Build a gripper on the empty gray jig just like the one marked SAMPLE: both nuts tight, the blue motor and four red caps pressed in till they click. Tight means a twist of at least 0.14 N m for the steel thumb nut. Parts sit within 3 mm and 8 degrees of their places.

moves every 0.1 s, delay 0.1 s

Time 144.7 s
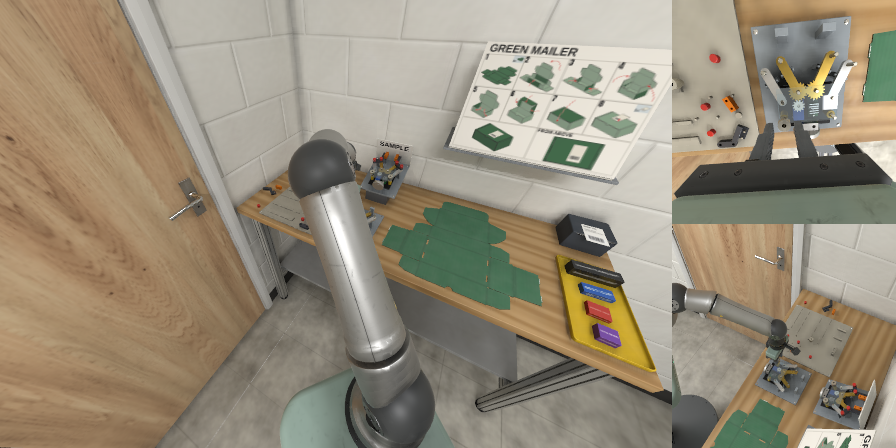C544 R505637405500600500587500450028e492544322 E479544

R500509500
R500508500
hold
R500501500500500500472
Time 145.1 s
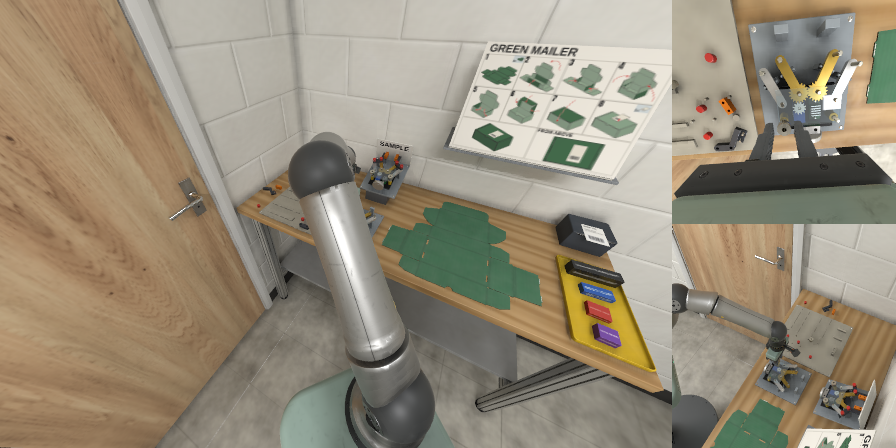C544 R505640405500600500587500450028e492545323 E479544

hold
hold
hold
R500500500500504500500
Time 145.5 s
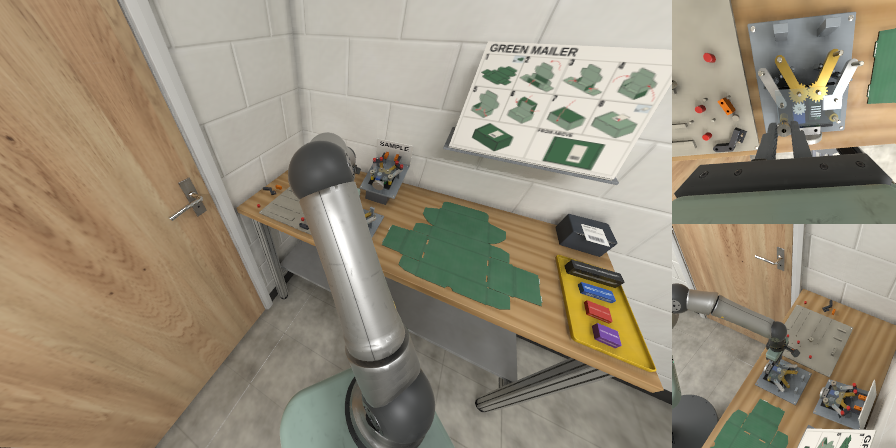C544 R505640405500600500587500450018e492545323 E479544

R500500500500522500500e492504500
R500500500500542500500
R500500500500551500500e483508500
R500500500500553500500
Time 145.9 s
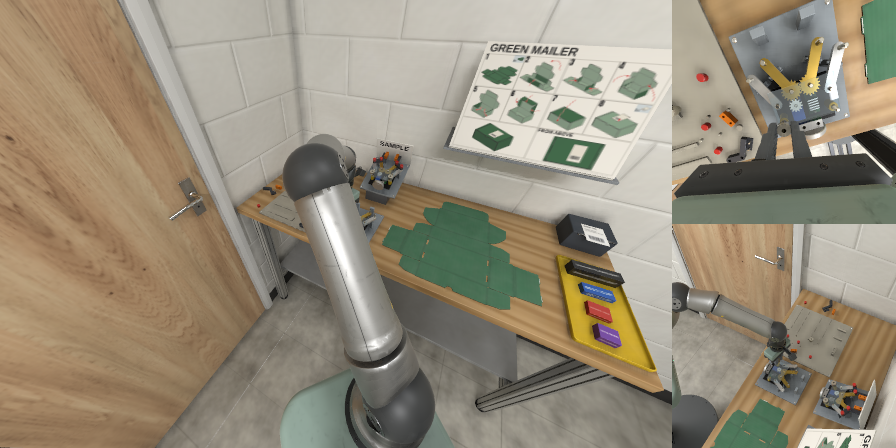C544 R505640405500600500558500418018e487547323 E479544

R500500500500553500500
R500500500500553500500e483511500
R500500500500553500500
R500500500500553500500e483512500
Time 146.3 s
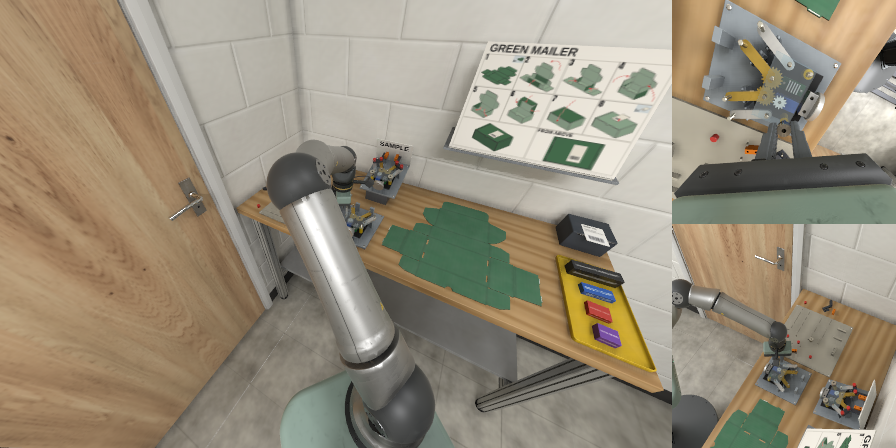C544 R505640405500600500481500402018e480551323 E479544

R500500500500553500500
R500500500500553500500e483513501
R500500500500553500500
R500500499500553500500
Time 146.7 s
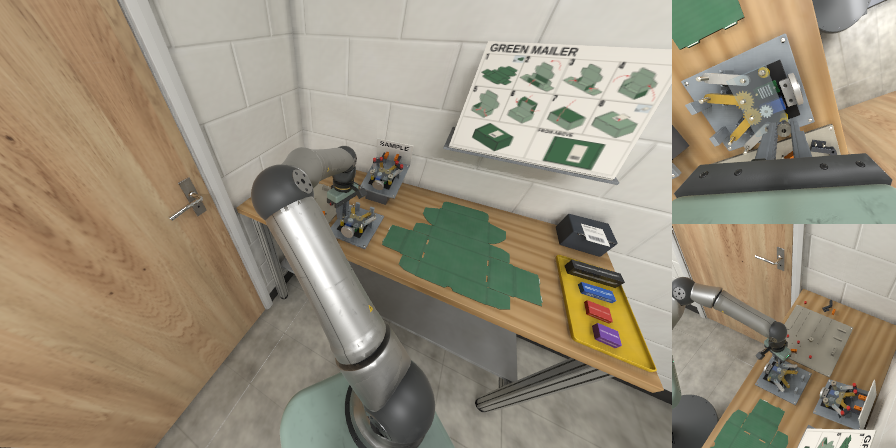C544 R505640405500600500416500446018e473557324 E479544

R500500499500553500500e485516501
R499500499499553500500
R499500499499553500500
R499500499500553500500e487516502
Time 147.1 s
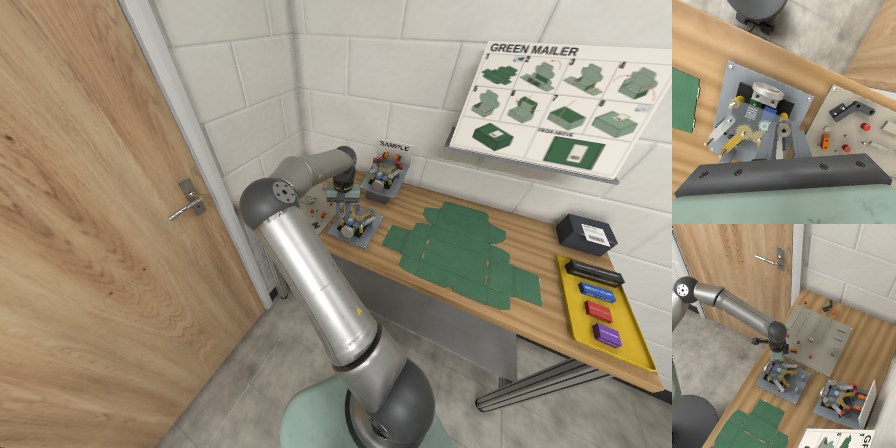C544 R505640405500600500403500524018e467563325 E479544

R499500499500553500500
R499500499499553500500e489517503
R499500499500553500500
R499500500500553500500e491516503
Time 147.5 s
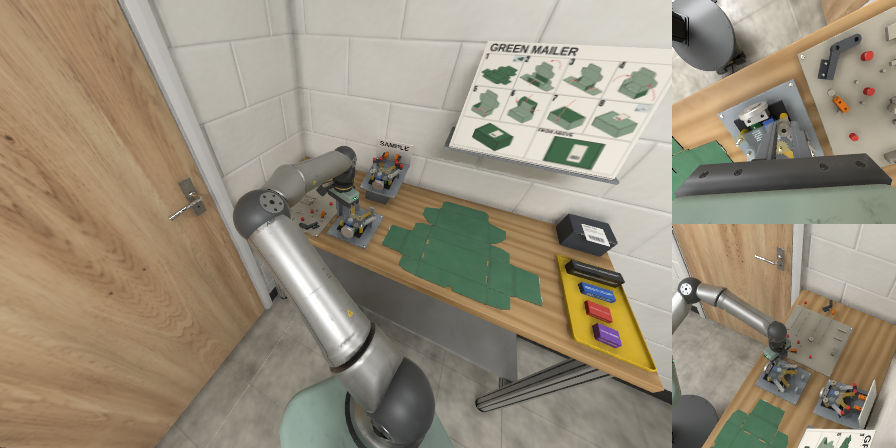C544 R505640405500600500451500587018e462570326 E479544

R499500500500553500500
R499500500500553500500e492515502
R499500500500553501500
R499500500500553500500e494514503
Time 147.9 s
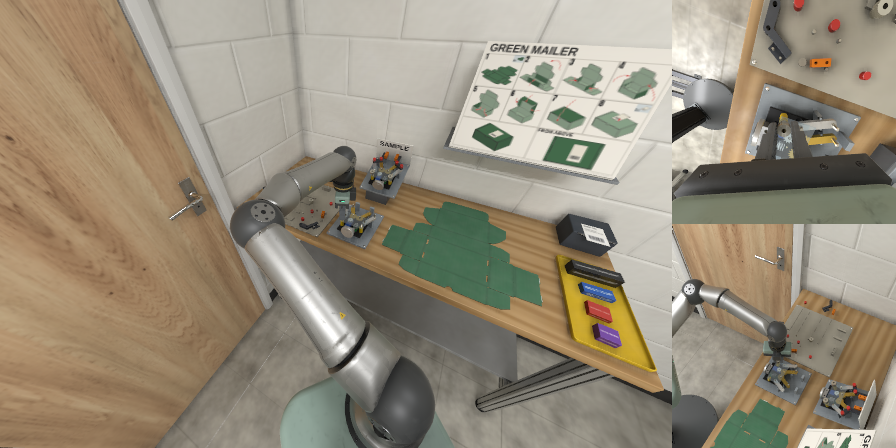C544 R505640405500600500529500596018e459577327 E479544

R499500500500553500500
R499500500500553500500e495514503
R499500500500553500500
R499500500500553500500e496513502
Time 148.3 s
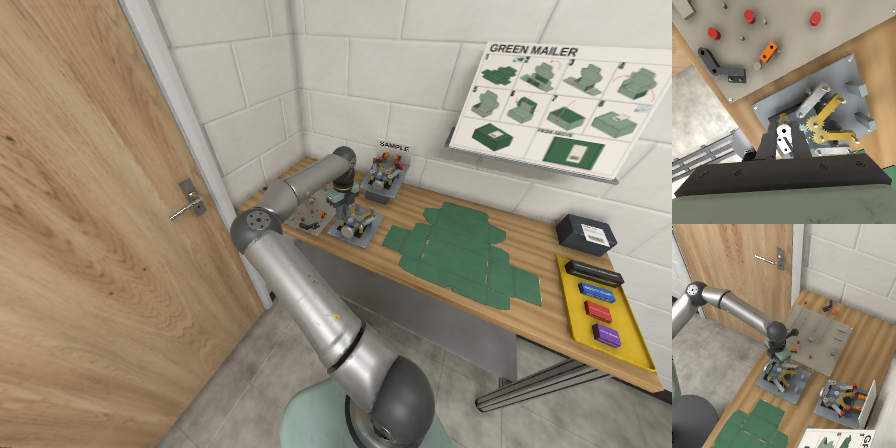C544 R505641405500600500589500545018e457583328 E479544

R499500500500553500500
R499500500500550500500e497512502
R499500500500531500500
R499500500500510500500
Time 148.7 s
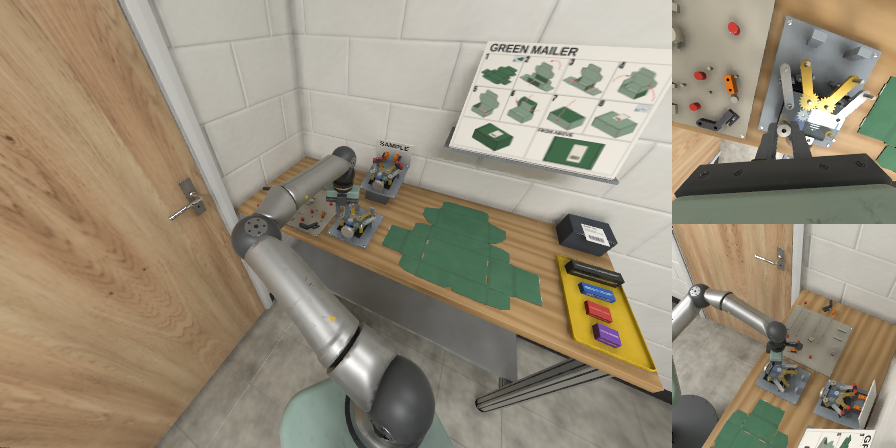C544 R505640405500600500596500473018e456587329 E479544

hold
R499500500500500500500
hold
R499500500500500500510
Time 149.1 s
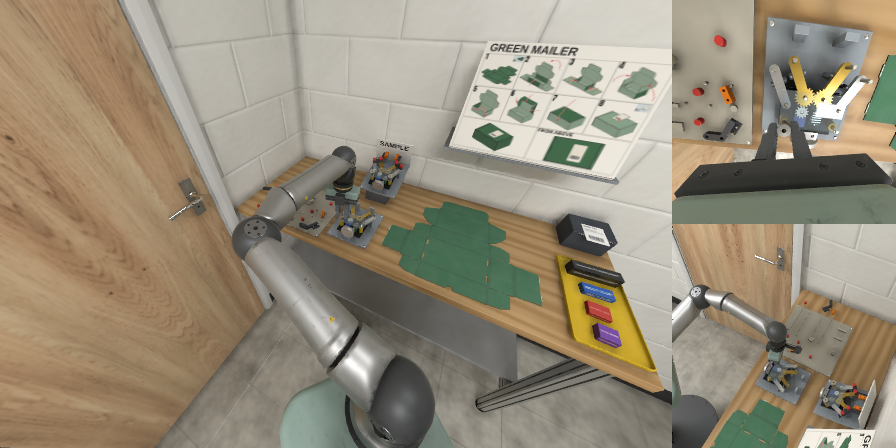C544 R505640405500600500595500469018e456588329 E479544

R499500500500499500508
hold
hold
R501501500500496500500
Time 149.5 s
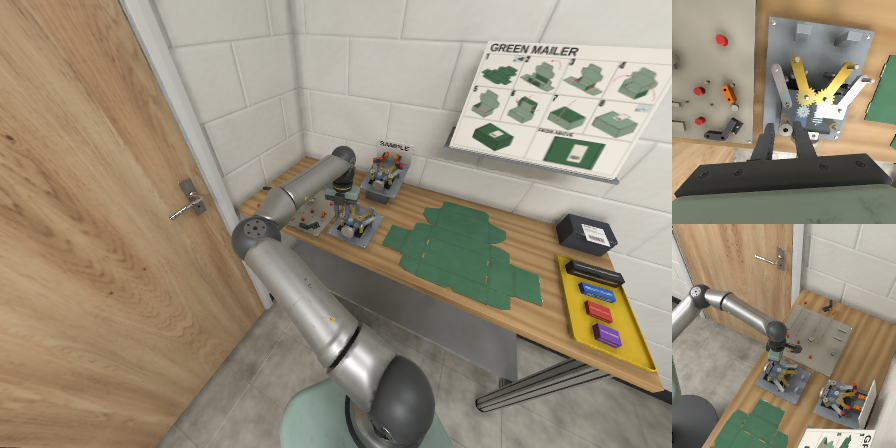C544 R504640405500600500595500469026e456587329 E479544

R501500500500478500500
R501500500500458500500e502491498
R500500500500449500500
R500500500500447500500e503489498
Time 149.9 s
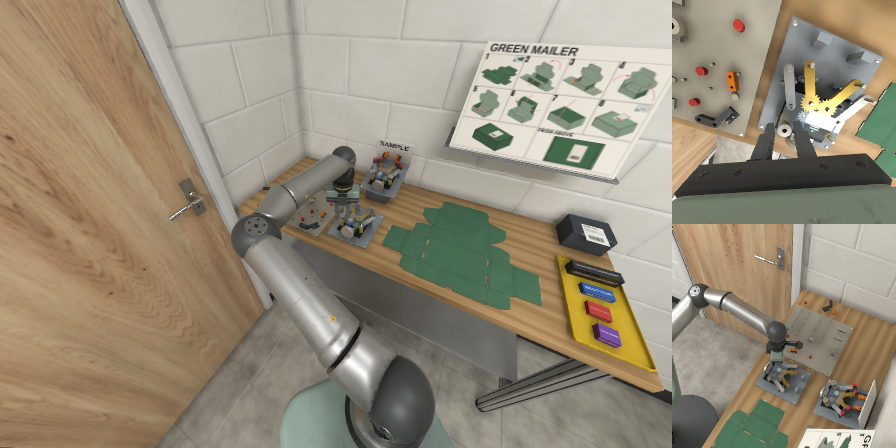C544 R505641405500600500599500512026e457584329 E479544

R500500500500446500500
R500500500500447500500e504488498
R500500500500447501500
R500500500500447500500e506487498
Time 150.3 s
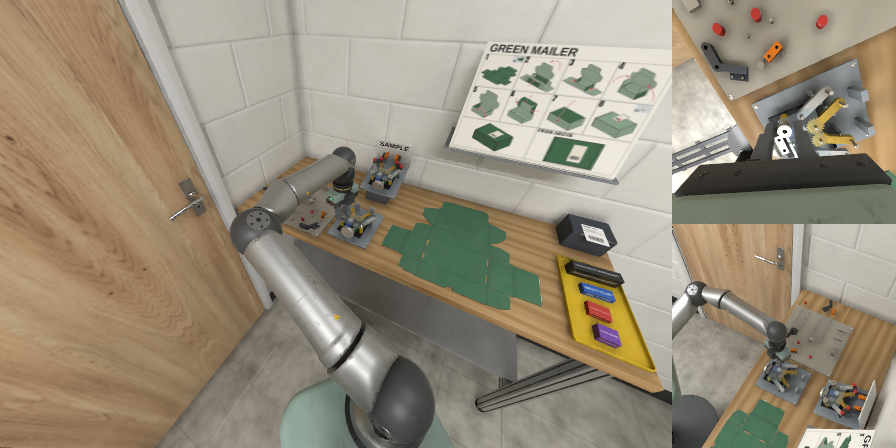C544 R505641405500600500560500580026e459578328 E479544

R500499500500447500500
R499500500500447500500e506486497
R501499500500447500500
R500500500500447500500e508486498
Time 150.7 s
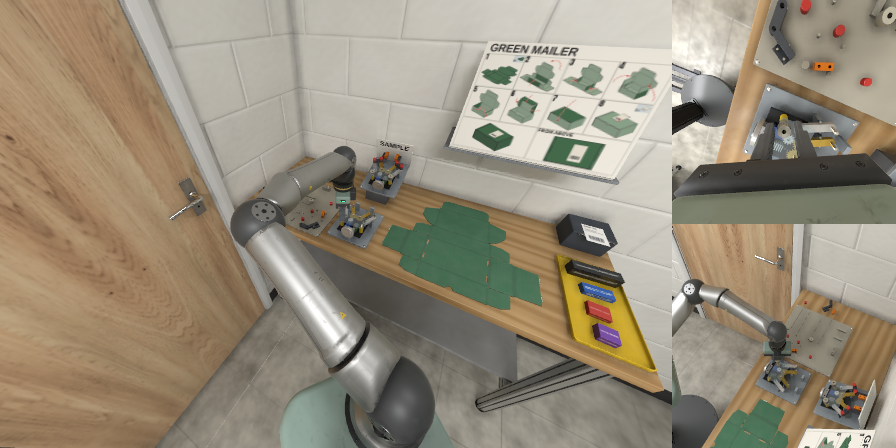C544 R504641405500600500483500599026e462572326 E479544

R500500500500447500500
R500500500500447500500e509486498
R500499500500447500500
R500500500500447500500e511486498
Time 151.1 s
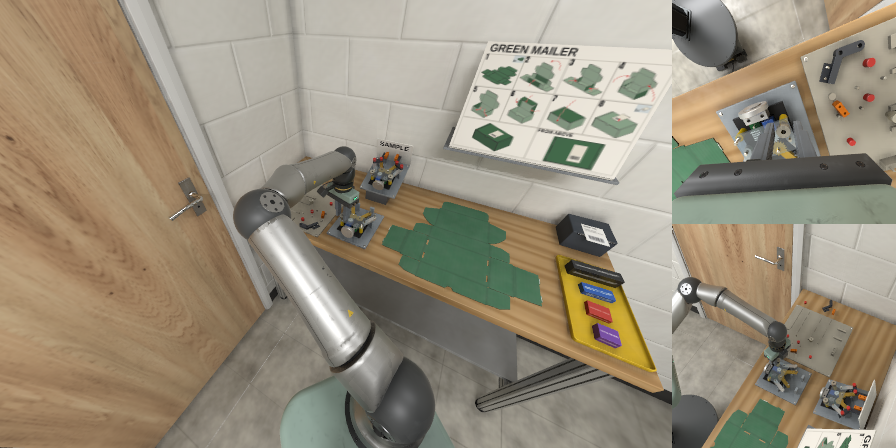C544 R505641405500600500417500556026e466565325 E479544

R500500500500447500500
R500500500500447500500e512486498
R500499500500447500500
R500500500500447500500
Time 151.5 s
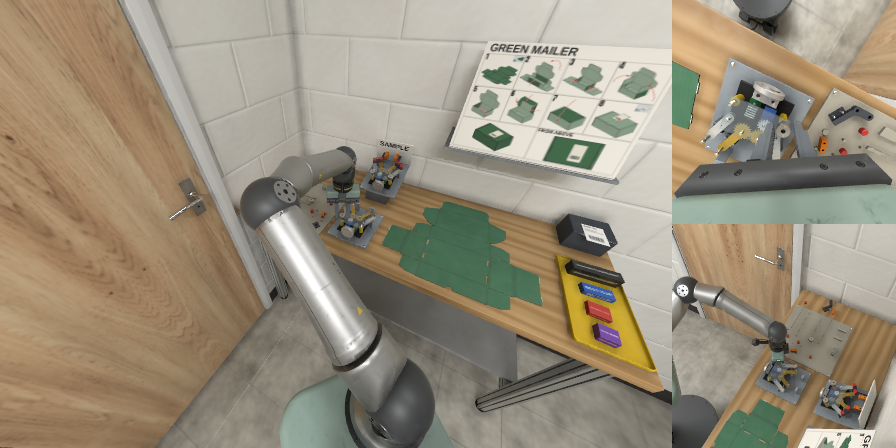C544 R505641405500600500402500478026e471559324 E479544

R500500500500447500500e514487499
R500500500500447500500
R500500500500447500500e514488499
R501499500500447500500
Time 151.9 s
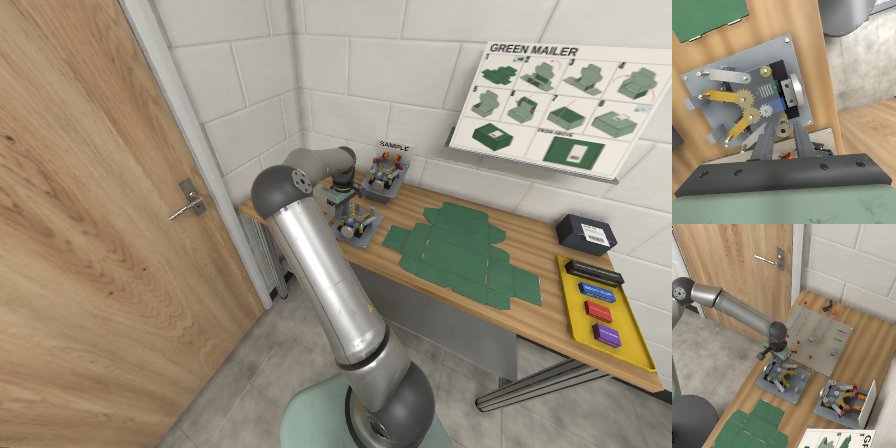C544 R505641405500600500448500414026e478553324 E479544

R500500500500447500500e515489499
R500500500500447500500
R500500500500447500500
R500499500500447500500e515491499
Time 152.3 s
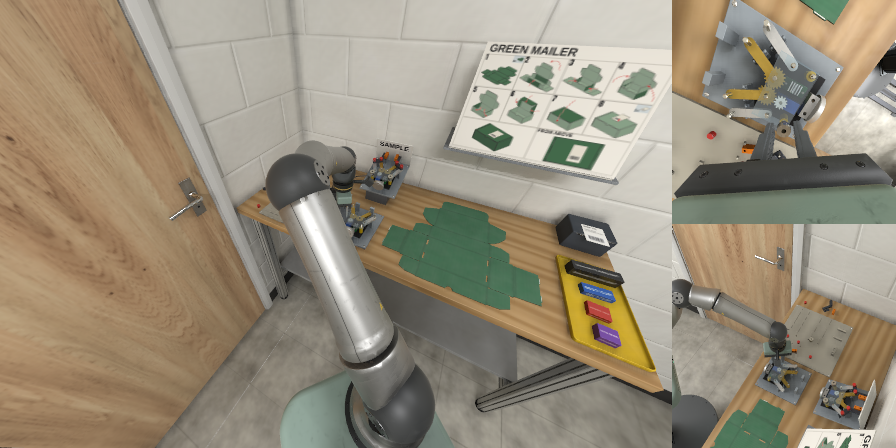C544 R505641405500600499527499404026e486548324 E479544

R500500500501447500500
R499501500500451500474
R500499500500470501500e508497500
R500500500500490501500
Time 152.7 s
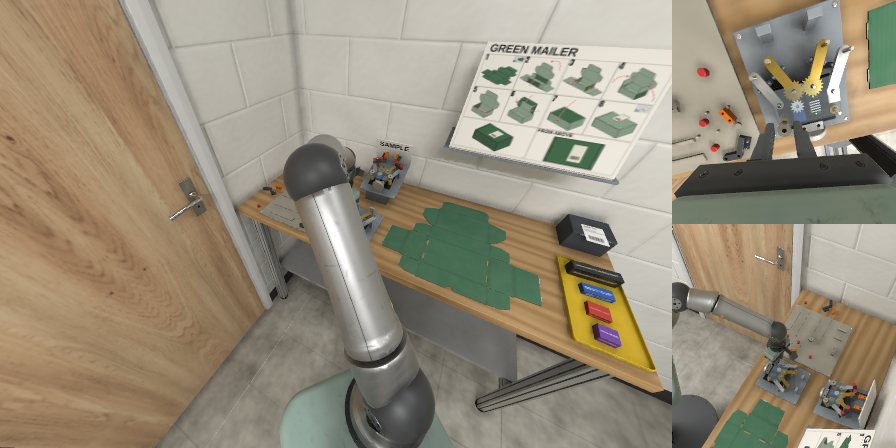C544 R504641405500600500585500447019e491545324 E479544

hold
R500500501500504500500
R500500501500522500500
R500500501500542500500
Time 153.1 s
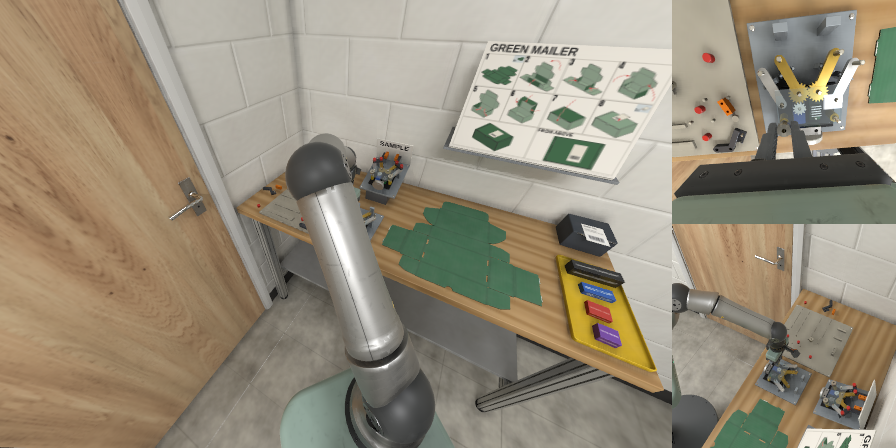C544 R505641405500600500583500445019e490546324 E479544

R500500500500552500500e483508499
R500500500500554500500
R500500500500554499500
R500500500500554500500e482511500
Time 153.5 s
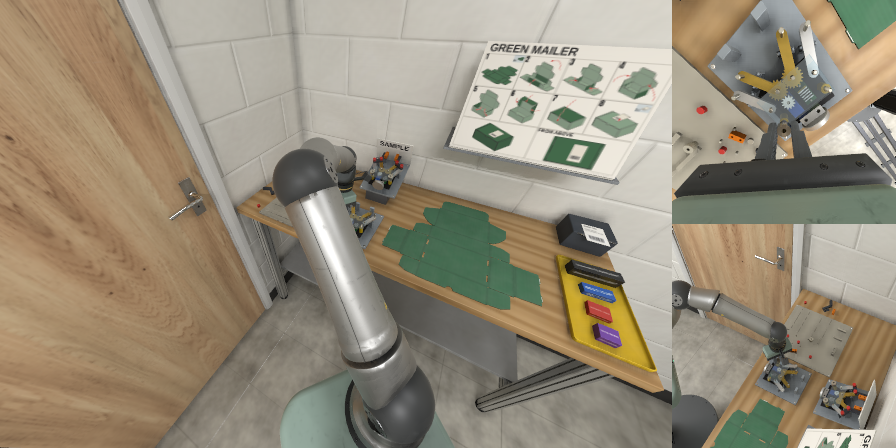C544 R505641405500600500521500402019e483549323 E479544

R500500500500553500500
R500500500500553499500
R500500500500553500500e483513501
R500500499500553500500
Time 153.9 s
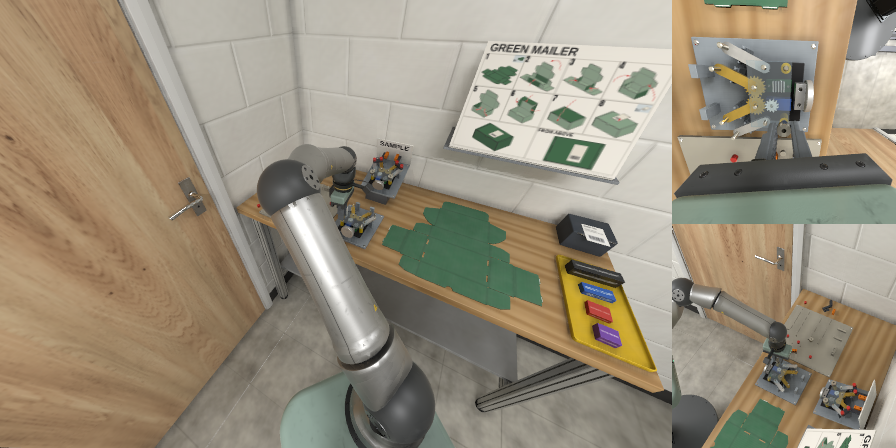C544 R504641405500600500443500418019e476555324 E479544

R500500499499553500500
R500500499499553500500e485515502
R500500499500553500500
R500500499500553500500e486516502
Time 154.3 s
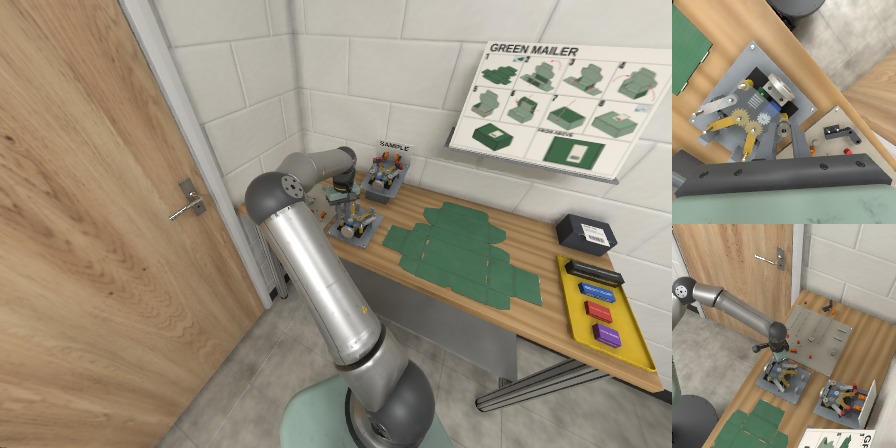C544 R505641405500600500401500484019e470561324 E479544

R499500499499553500500
R499500499499553500500e488516502
R499500499500553500500
R499500499500553500500e489516502
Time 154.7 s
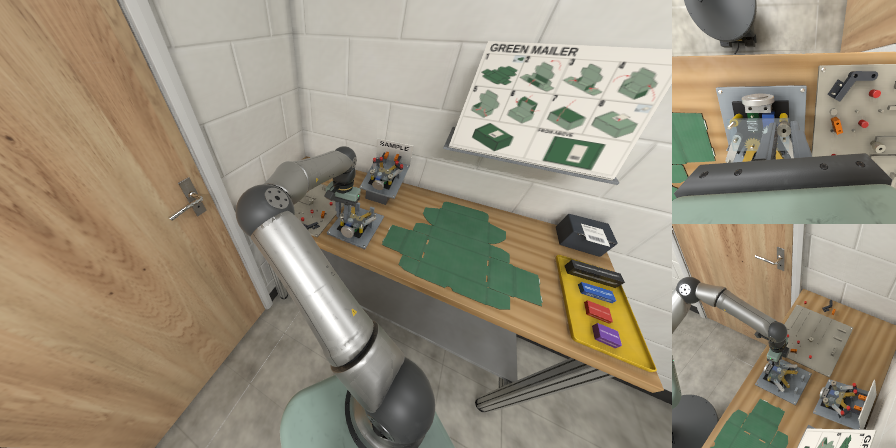C544 R505641405500600500421500561019e464568325 E479544

R499500499500553500500
R499500499500553500500e491516503
R499500500500553501500
R498500500500553500500e493515503
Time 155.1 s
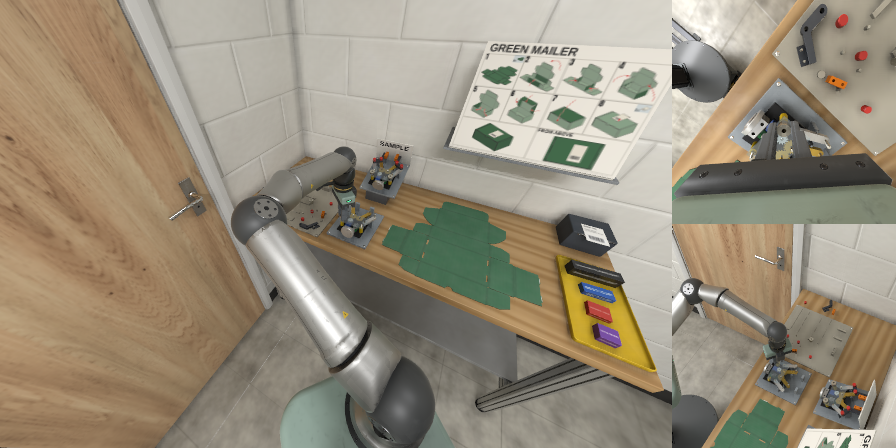C544 R505641405500600500489500599019e460574327 E479544

R498500500500553500500
R498500500500553500500e494514502
R499500500500553501500
R499500500501553501500e495513502
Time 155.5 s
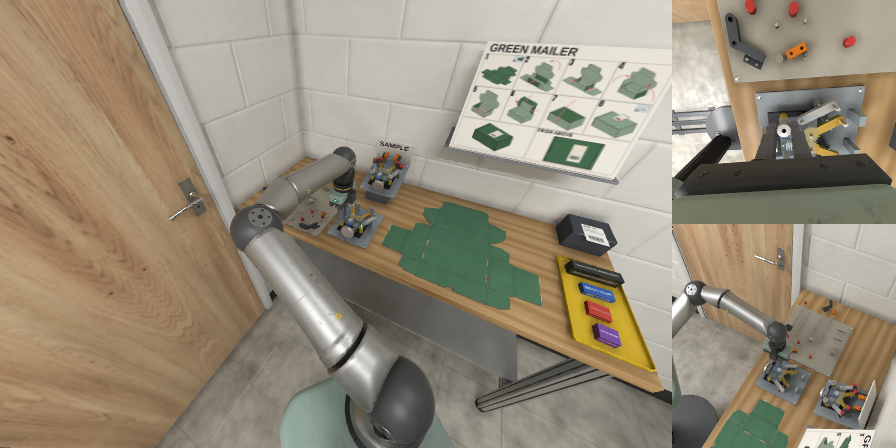C544 R505641405500600500564500577019e458580328 E479544

R499500500501553500500
R499500500500553500500e496513503
R499500501500553500500
R499500501500549500500e498511503
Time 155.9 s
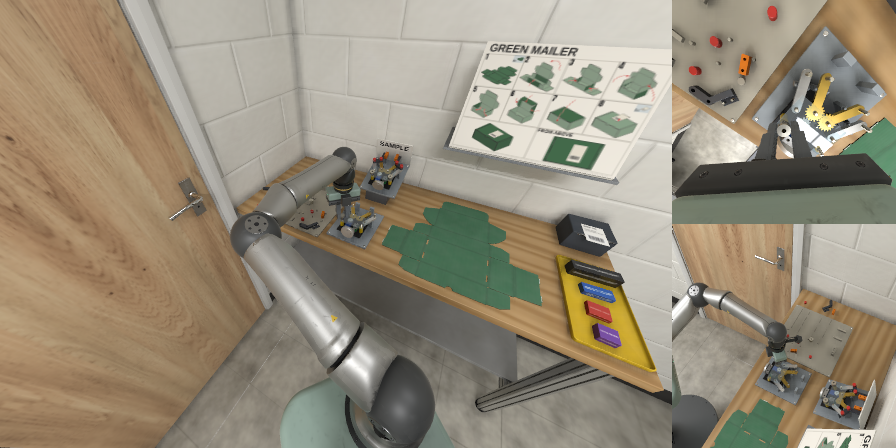C544 R505641405500600500600500506019e456586329 E479544

R499500501500531500500
hold
hold
R499500501500500500500
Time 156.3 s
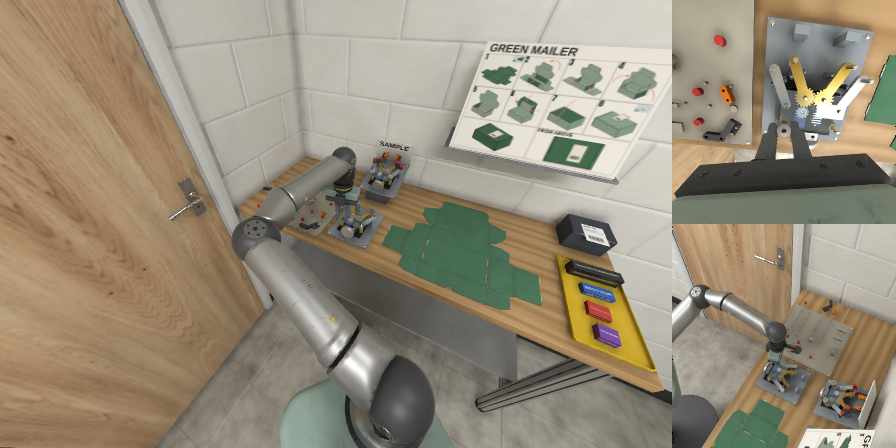C544 R505641405500600500595500469019e456588329 E479544

hold
hold
R499500501500499500510
R499500501500499500508
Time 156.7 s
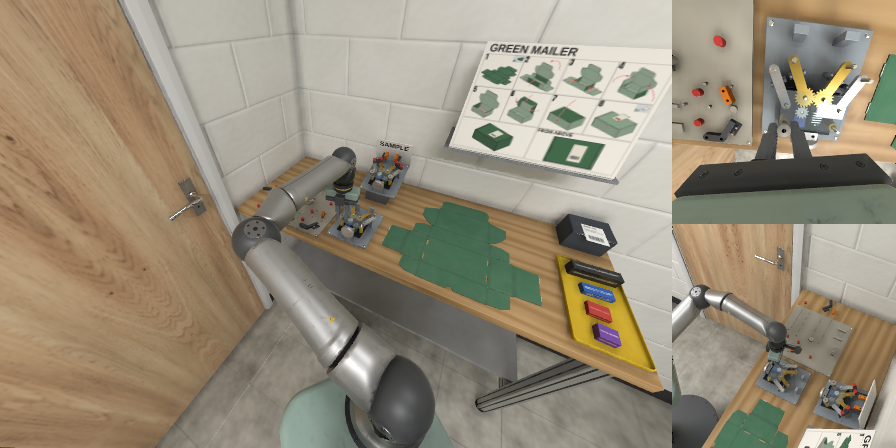C544 R505641405500600500595500468019e456588329 E479544

hold
hold
R501500499500496500500
R501500499500478500500e501496499
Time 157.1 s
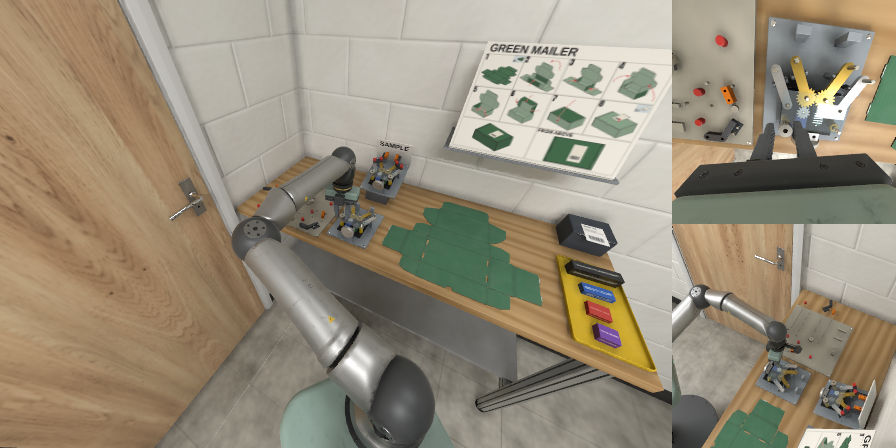C544 R504641405500600500595500470027e456588329 E479544

R501500500500458500500
R500500500500448500500e503489498
R500499500500447500500
R500500500500447500500e504488498
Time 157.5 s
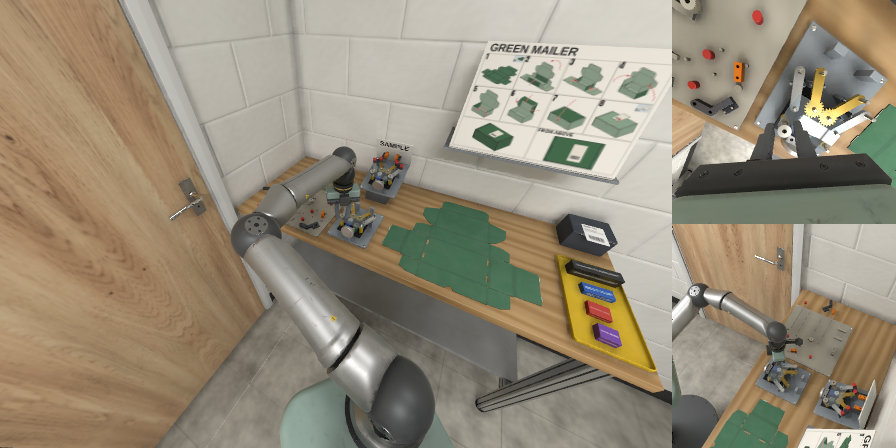C544 R504641405500600500595500532027e457583328 E479544

R500500501500447500500
R500500500500447500500e504488497
R500499500500447500500
R500500500500447500500e506487498
